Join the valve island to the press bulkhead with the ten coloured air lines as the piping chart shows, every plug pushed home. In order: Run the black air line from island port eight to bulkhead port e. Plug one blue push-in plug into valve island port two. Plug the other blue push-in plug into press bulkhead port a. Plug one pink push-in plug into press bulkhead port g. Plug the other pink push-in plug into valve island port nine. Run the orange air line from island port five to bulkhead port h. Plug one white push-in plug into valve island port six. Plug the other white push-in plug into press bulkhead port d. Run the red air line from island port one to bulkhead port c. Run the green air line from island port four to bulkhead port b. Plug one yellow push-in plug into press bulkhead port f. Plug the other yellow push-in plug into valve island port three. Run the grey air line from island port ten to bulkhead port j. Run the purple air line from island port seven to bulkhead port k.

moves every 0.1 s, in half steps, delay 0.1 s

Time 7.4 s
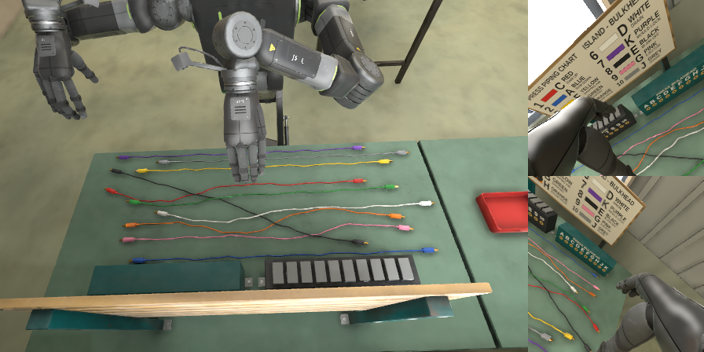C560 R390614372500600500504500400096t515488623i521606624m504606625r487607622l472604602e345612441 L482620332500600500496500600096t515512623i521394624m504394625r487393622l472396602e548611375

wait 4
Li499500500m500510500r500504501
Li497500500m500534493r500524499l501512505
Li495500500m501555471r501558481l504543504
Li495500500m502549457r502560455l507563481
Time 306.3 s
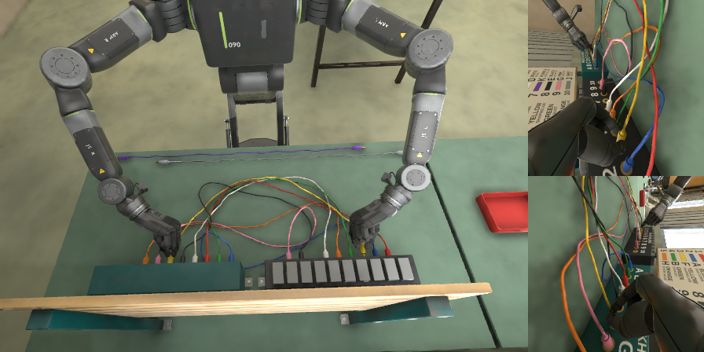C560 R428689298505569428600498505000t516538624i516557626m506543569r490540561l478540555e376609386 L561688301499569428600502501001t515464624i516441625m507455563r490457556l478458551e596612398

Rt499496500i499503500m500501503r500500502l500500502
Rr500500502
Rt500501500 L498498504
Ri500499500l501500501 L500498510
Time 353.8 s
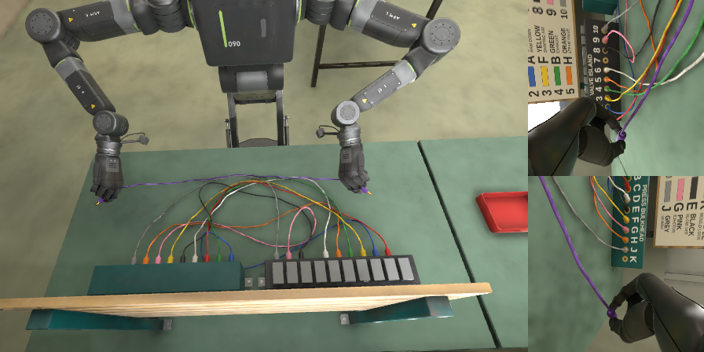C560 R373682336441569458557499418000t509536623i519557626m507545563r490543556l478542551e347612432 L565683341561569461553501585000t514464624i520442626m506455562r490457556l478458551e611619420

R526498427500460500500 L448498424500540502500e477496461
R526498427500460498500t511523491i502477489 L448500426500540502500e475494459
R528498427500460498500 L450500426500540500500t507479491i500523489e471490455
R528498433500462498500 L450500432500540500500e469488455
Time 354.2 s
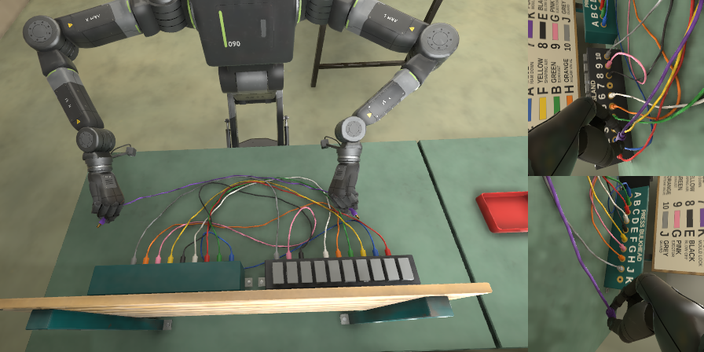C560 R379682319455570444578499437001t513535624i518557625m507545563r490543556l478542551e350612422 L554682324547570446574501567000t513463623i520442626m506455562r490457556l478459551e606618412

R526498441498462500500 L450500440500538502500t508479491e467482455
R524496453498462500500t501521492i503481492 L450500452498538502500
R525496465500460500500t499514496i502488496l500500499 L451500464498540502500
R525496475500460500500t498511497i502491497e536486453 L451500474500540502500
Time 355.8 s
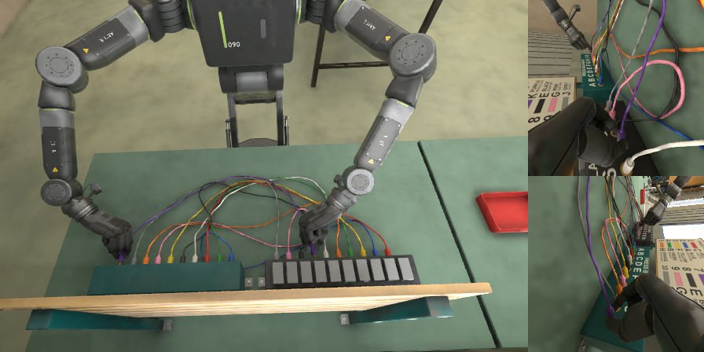C560 R394688296505570428600498505002t517534624i517558626m507545563r490543556l478542550e369612393 L526688300499570428600502501002t519465624i516441626m506455562r490457556l478459551e583608387

hold
R502496504t499511497
R502494506 L500496504t499490497i502511496
hold
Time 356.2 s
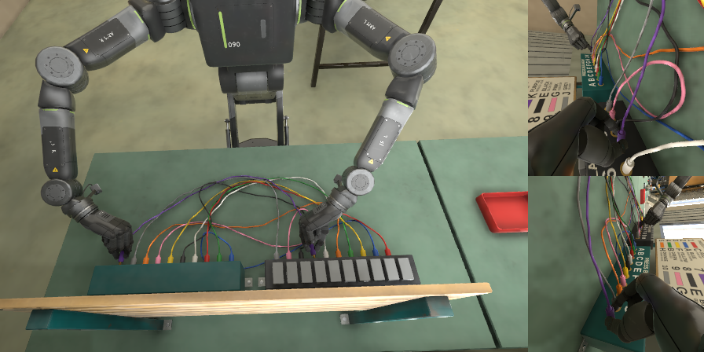C560 R394688296505570428600498505002t516534624i517558626m507545563r490543556l478542550e369612393 L526688300499570428600502501002t518465624i516441626m506455562r490457556l478459551e583608387

L502496504
hold
hold
R502496502
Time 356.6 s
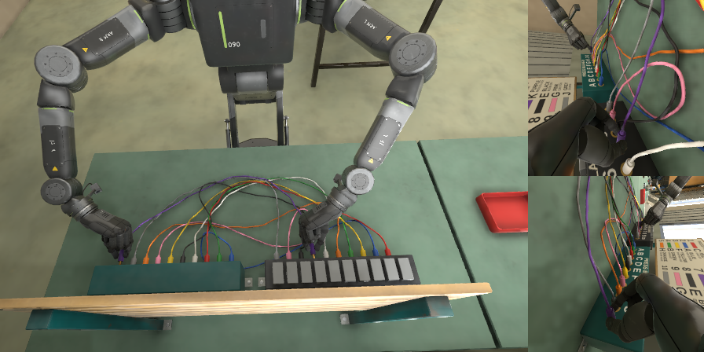C560 R394688297504570428600498505002t515534624i517557626m507545563r490543556l478542550e369612393 L526688301499570428600502501002t517465624i516442625m506455562r490457556l478459551e583607388

R502498502 L500500500
R502502500 L500504500
R502506498 L500506498t499490497
R502504496e504520494 L500504494
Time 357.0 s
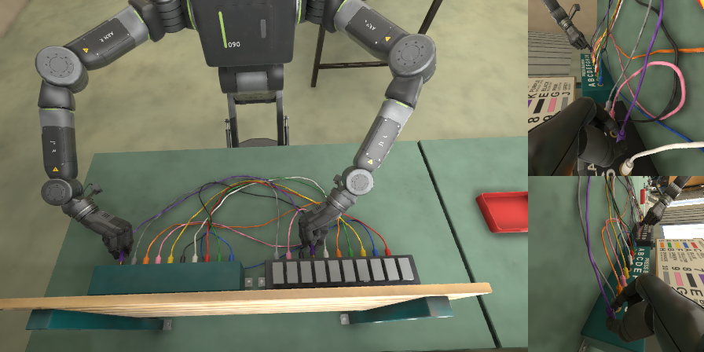C560 R394688296505570428600498505002t515534624i517557626m507545563r490543556l478542550e369612393 L526689300499570428600502501002t516465624i516442625m506455562r490457556l478459551e583608387

R502500492 L500500492
R500498494 L500498494
R500496496 L500498496
R502496500
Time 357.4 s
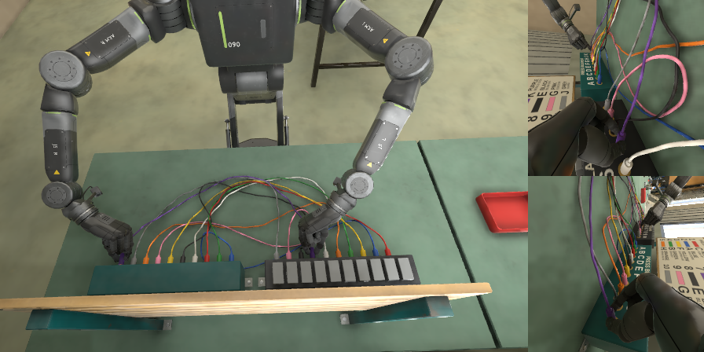C560 R394689295504570428600498505002t515534624i517557626m507545563r490543556l478542550e370615392 L526689299499570428600502501002t515465624i516442625m506455562r490457556l478459551e581609386

Lt501487496i502513496
R502498500 Lt501485495i502515495
Rt502511497i501489496 Lt501482494i503517493
Lt501480493i503520492
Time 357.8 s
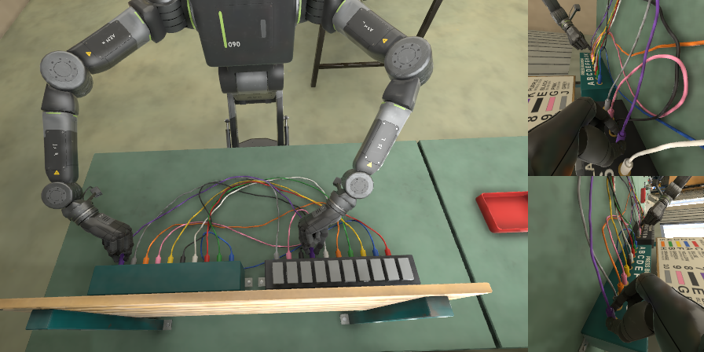C560 R394689295504570428600498505002t515534624i517557626m507545563r490543556l478542550e371615392 L526689299499570428600502501001t515465624i516442626m506455562r490457556l478459551e581609386

L502496500t502477491i504523490
R502496500 L502496504
R500496498 L502496508
L502498508t502483494i502517493
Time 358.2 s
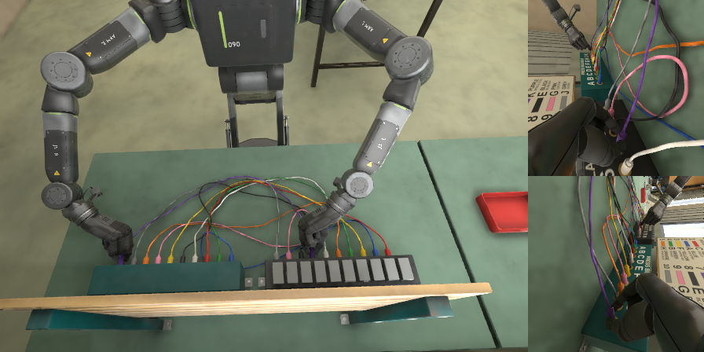C560 R394689294504570428600498505002t515534624i516557626m507545563r490543556l478542550e371615392 L526689299499570428600502501001t514464624i518443626m506455562r490457556l478459551e581609386

Lt502491497i499510496
Lt504491497
hold
hold
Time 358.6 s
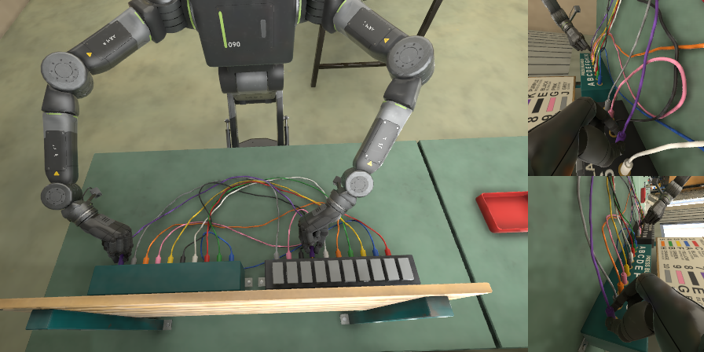C560 R394689294505570428600498505002t515534624i516557626m507545563r490543556l478542550e371615391 L526689299499570428600502501002t515465624i516442625m506455562r490457556l478459551e582609387

hold
hold
hold
L502496502
L504496502
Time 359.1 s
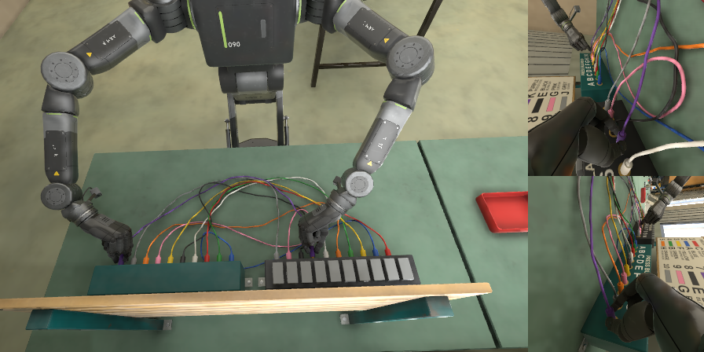C560 R394689294505570428600498505002t515534624i516557626m507545563r490543556l478542550e371615391 L526689299499570428600502501002t515465624i516442625m506455562r490457556l478459551e582609387

L504496498
L502498494
hold
L500498500
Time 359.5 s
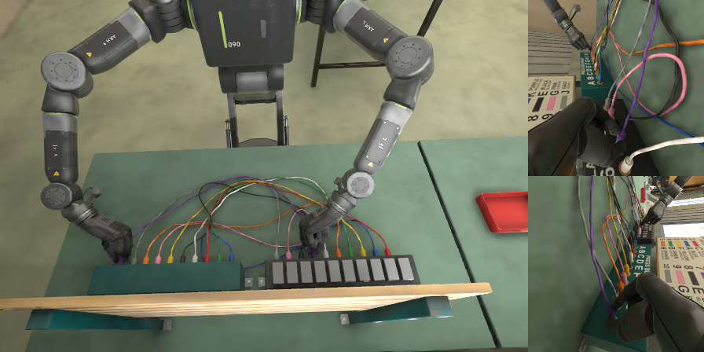C560 R394689294504570428600498505002t515534624i516557626m507545563r490543556l478542550e371615391 L527689298499570428600502501002t515465624i516442625m506455562r490457556l478459551e581608386

hold
hold
R502498498 L502498496
R502498494 L502498492
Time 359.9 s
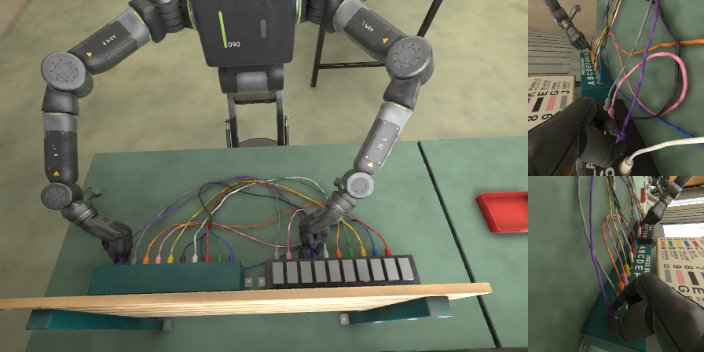C560 R394689294504570428600498505002t515534624i516557626m507545563r490543556l478542550e371615391 L527689298499570428600502501002t516465624i516442625m506455562r490457556l478459551e581608386

R500498492 L502498490
R500496490t501514495i502487495l500500501 L502498490t500488496i502511496
R500496488t501516494i502484494 L504498488t499486495i502513495
R500496488t501519493i503482493 L504498488t499484494i503516494
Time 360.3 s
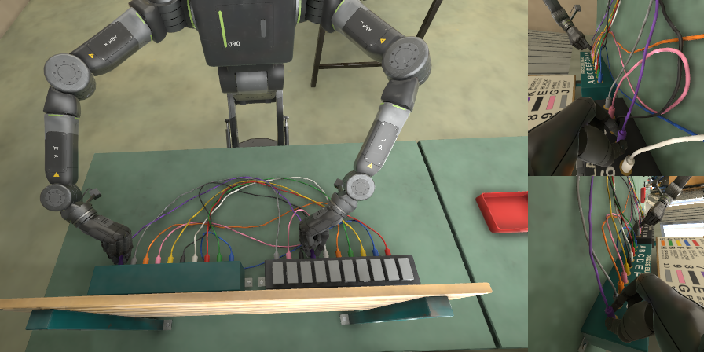C560 R394689293505570429600498505002t516534624i517557625m507545563r490543556l478542551e373616390 L526689297499570428600502501001t517465624i516442625m506455562r490457556l478459551e579608385

Rt501520492i503480491 L504498490498500500500t499482494i503518493
R500498494t501522492i503477490 Lt500480492i504521491
Rt501523491i502476489 L502498494t500478491i504523490
hold
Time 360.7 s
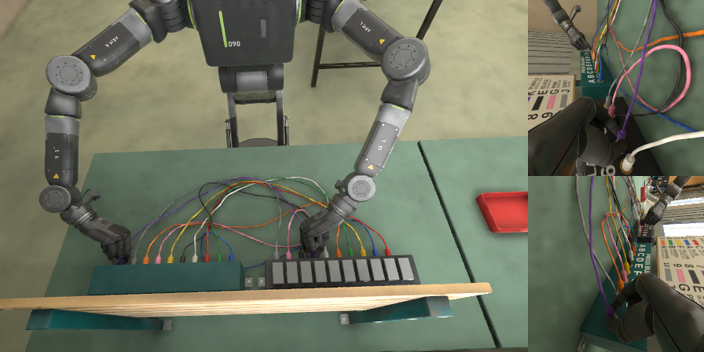C560 R394689292505570428600498505001t516535624i519557626m507545563r490543556l478542551e374617389 L527689296499570428600502500001t517464624i516442625m506455562r490457556l478459551e579609385

Lt499478491
R502498498t501520493i502479491 L502498496t499481493i503520492
R502496502t501518494i502481492 L502498502t498483494i502518493
R500496502t501509497i502490496 Lt499491497i501509497
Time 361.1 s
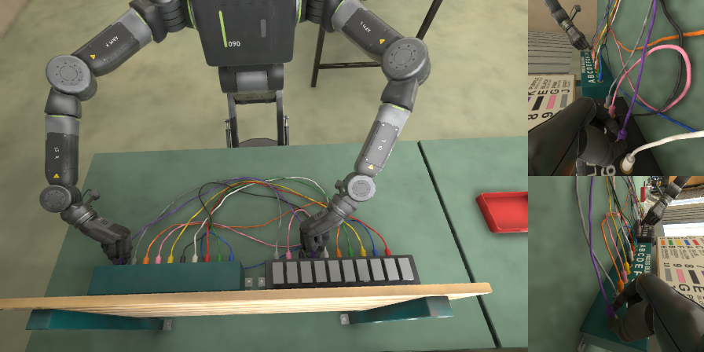C560 R394689292505570429600498505001t515535624i516557625m507545563r490543556l478542551e373617390 L527689296499570428600502500001t517464624i516442625m506455562r490457556l478459551e579609385

R500496502t501500500i501500500 L502496502t501500500i501500500
Rt500499500i499501500 Lt501501500i501499500
Rt500499500i500501500 Lt501501500i501499500
Rt500498500i500501500 L500498502t500502500i500499500
Rt500498500i500502500 Lt500502500i500498500
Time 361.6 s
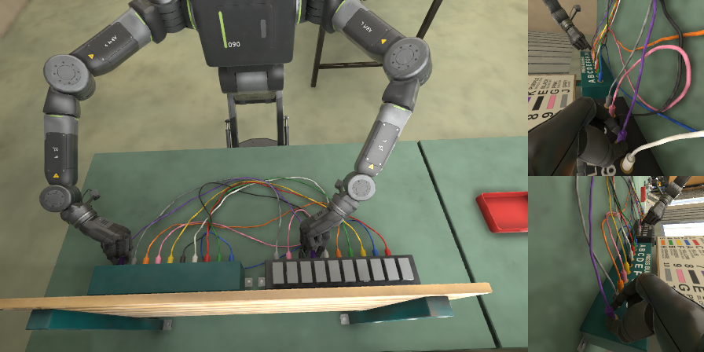C560 R394689292504570428600498505004t516533624i518560626m507545563r490543556l478542551e373616390 L527689296499569428600502501004t517467624i517440626m506455562r490457556l478459551e580609386

Rt500497500i500503500 Lt500502500
Rt500498500
Ri499502500m500499504r500499502l500499501 L502498502t499501500i499498500m500500502r500501502l500501501
Ri498501500m500498507r500498506l500500503 Lm500502507r500502506l500502505
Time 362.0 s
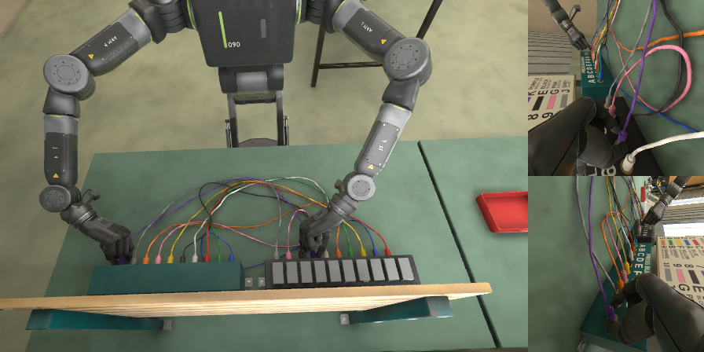C560 R394689292504570428600498505009t515530624i518563626m507545563r490543556l478542551e372616390 L527689296499569428600502501007t517469624i517438626m506455562r490457556l478459551e580609386

R501500516m500499509r500499504l501499503 L501500516t499501500m500501505r500502504l500501504
R501504542r500498506l501498506 L503504540m500501507r500503504l500500505
R500502548t500505500i500494500m499501505r500498506l501498506 L503504544t499496501i500506500m500500507r500501506l501501505
R501500530r500499505
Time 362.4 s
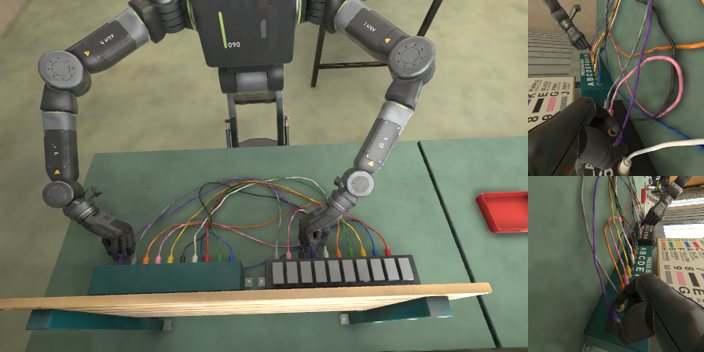C560 R394690297504570428600498504008t515530624i516563626m507543572r490541563l478539556e369615393 L527690301499569428600502501008t516469624i516437626m506456570r490460561l478460556e583609387

R502498506i500493500m500500502 L502500506t499495500i500506500
R502500496t499504500i500493500 L502502496t500494500i501506500
Rt500504500i501493499 Lt500494500i501506500
R502498498t500504500 L502498498t500495500i501507499
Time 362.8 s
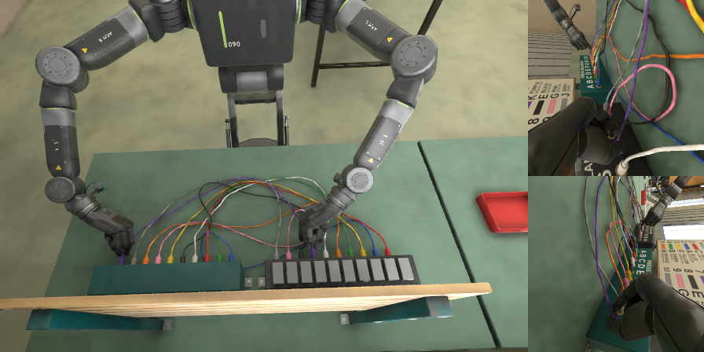C560 R394690299504570428600498505000t515536624i516555626m506544574r490540566l479539559e367614395 L527690302499569428600502501000t515463625i516444626m506456574r490460566l479461559e585610389

R500496498t500505500i501494498 L502496498t500494499i501507498
R500494492t500505500 L502494492t500492499i501507498
R500494486t500506500 L502494486t499493499i500503499
R501494482t500505498 L505494482t500492497i501508497m500500499r500500499
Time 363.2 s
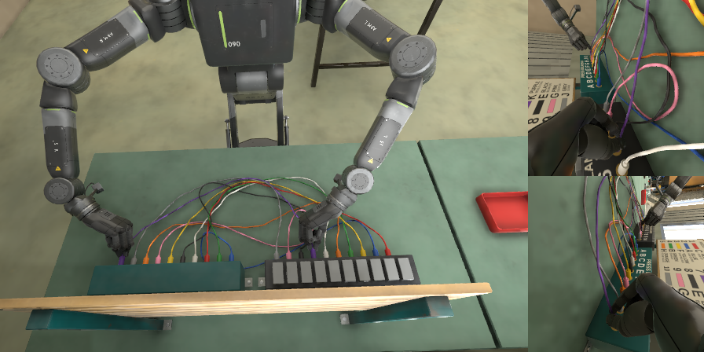C560 R394690298505570428600498505000t516539625i517553626m506544574r490540566l479539560e368614394 L527690302499570428600502500000t516460626i517446626m506456574r490460566l479461559e584609388

R501494480t500511496i502490497m500500498r500500498l500500498 L505494478t500487495i502514495m500500497r500500497l500499498
R501494478498500500500t500516493i502484494m500500497r500500497l501500497 L505496476t501483493i503519493l501500497
R499496476t500517494m500500497 L505496474m500500497r500500497l501499497
R499496472i503485494m500500497r500500497l501501497 L505496472m500500497r500500497l501499497
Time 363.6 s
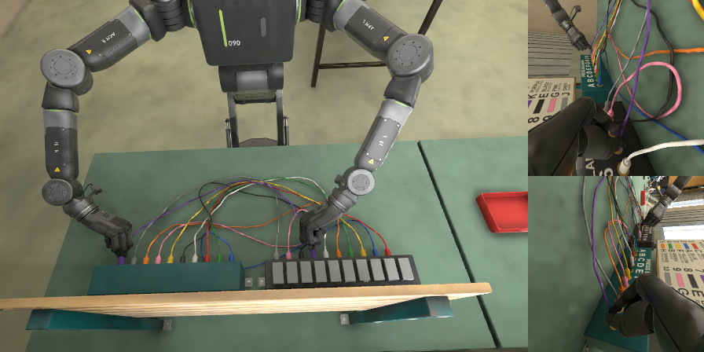C560 R394689297505570429600498506000t517539625i517551625m506544572r490540564l479539557e370616392 L527689300499570428600502500000t517460625i518448626m506456571r490460563l479461557e582609387

R499496470m500500497r500500497 L503498474m500500497r500500497
Rm500500497l500500498 Lm500500497r500500497l500500498
Rm500500497r500500497l500500498 Lm500500497r500500497l500500498
Rm500500497l500500498 Lm500500497l500500498
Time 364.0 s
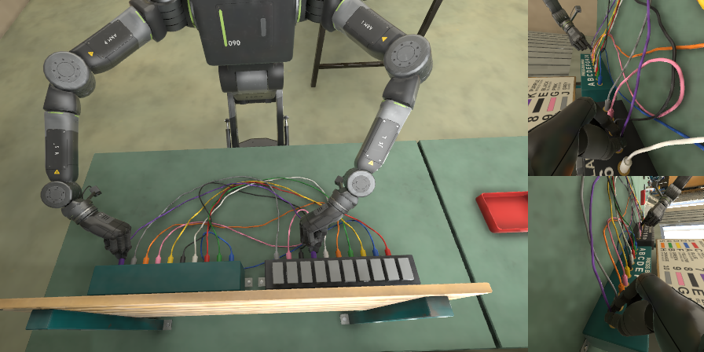C560 R394689296505570429600498506000t519540625i519551626m507544568r490540561l479540555e372616391 L527689300499570429600502500000t517460625i518449626m506456568r490460560l479460554e581609386

Rm500500497r500501497l500501498 Lm500500497r500499497l500499498
R500496486t497515494i500486494m500500497r500501497l500501498 L505496480t499483494i501515494m500500497l500499498
R502498500t497514495i500487495m500500497 L502498494t499484494i501514494
R502500512m500501498r499501498l500501499 L502500508t500485495i502513495m500499498r499499499l500499499
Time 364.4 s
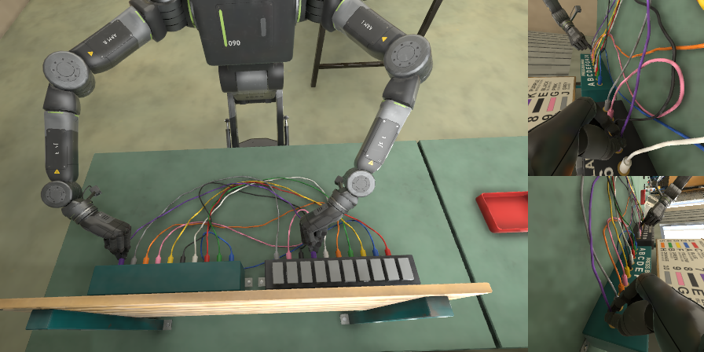C560 R394689296505570428600498505000t519540625i519551626m507544564r490541557l479541552e370616392 L527689300499570429600502500000t516460625i517449626m506456564r490459557l478459551e582609387

R504500514t497513495i500488495l500501499 L502500508
Rt497511496i499491496m500501499r499501499 L502498506t500486495i502513495r500498499
Rt497508498i500494498m500501500r500501500 L502496506t500488496i502512496
Rt498507498i501494498m500500502r500500502l501499502
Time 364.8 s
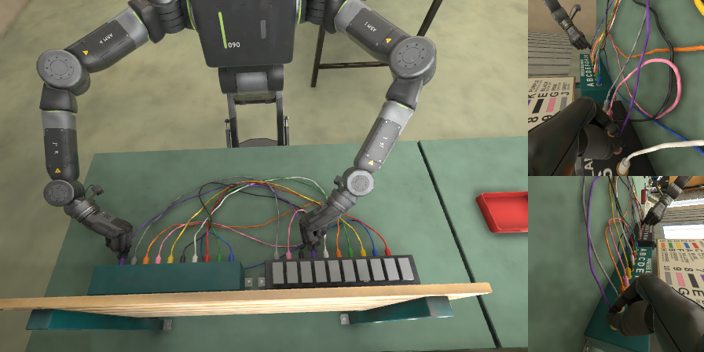C560 R394690297505569428600498505000t517540625i517551626m507545563r490542556l478542551e368615394 L527690301499570428600502501000t516460625i516448626m506455563r490458556l478458551e584609388

Rm500499503 Lt500491497i502509497
Rt498509497i501492497r500500502 Lt499493498i500506498m500500502r500500501l500501501
Lr500501502
R500496504t499505498i501497499m500500502r500500502l501500502 L502496504t499497498i500503499m500501504r500502502l501501503
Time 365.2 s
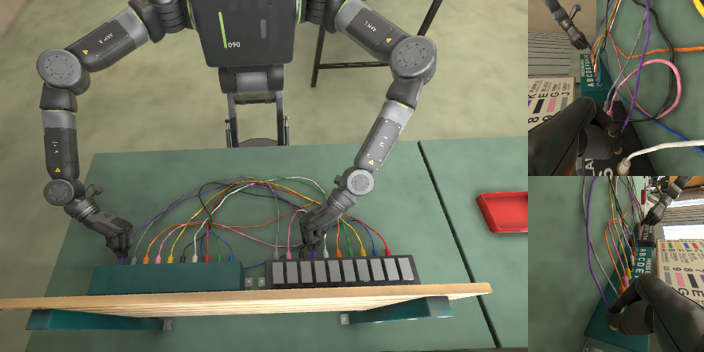C560 R394690297505569428600498505000t517539625i517551625m507544566r490542558l479541553e368615394 L527690301499569428600502501000t516460625i517448626m506455564r490457556l478459551e584609388

R500494502t498497499i499506500m500500506l500500502 L502496502t499504499i499495500m500500506r500502506l501501503
Rt498492499i498515501m500500506r500497504l500499505 Lt500509499i499490499m500500506r500501505l501502506
Rt498491499i498512499m500500506r500498504 L500496502t500509499i499489499m500500506l500500504
R502496504i499509499m500499503l500499504 Lt500507500m500501504r500500502l500500503
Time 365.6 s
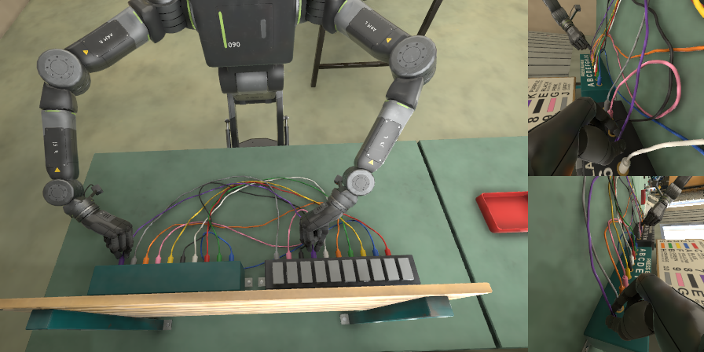C560 R394689297505569428600498505002t516535624i515560626m507544571r490540562l479540556e368615394 L527689301499569428600502500002t515466624i516442625m506456570r490459562l479461556e584609388

Rt500497500i500502499m500500502r500500502 Lt500503500m500501503r500500502l500500502
Rr500500502 Li500499500
Lr500500502
R502496502
